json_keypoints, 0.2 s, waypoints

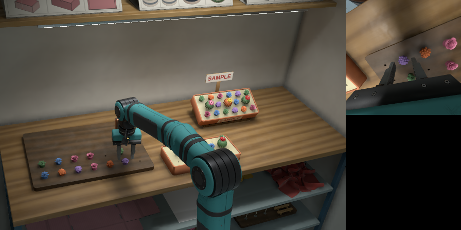R 658 202 58, 0 0 -100, -1 100 0, 43. Base. Camera -756 440 1190, 81 -24 -54, -22 -97 10
{"arm": {"points": [658.3, 201.8, 178.4, 658.1, 170.6, 58.4, 657.7, 233.2, 58.4]}, "base": [0.0, 0.0, 0.000]}

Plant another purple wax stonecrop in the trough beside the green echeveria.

{"arm": {"points": [657.6, 202.2, 156.4, 657.9, 173.6, 36.5, 657.9, 230.2, 36.3]}, "base": [-0.1, 0.0, 0.000]}
